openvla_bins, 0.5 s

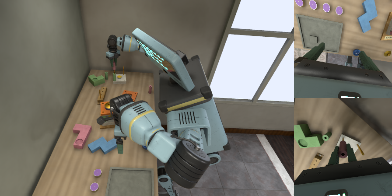R -277 -278 1503, -7 76 64, 68 -43 59, 23. L -108 184 799, -7 77 64, 5 -64 77, 110. Base. Camera 1717, 7 -77 -64

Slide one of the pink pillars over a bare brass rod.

126 160 154 128 128 128 30 128 128 128 128 128 128 255 128 128 128
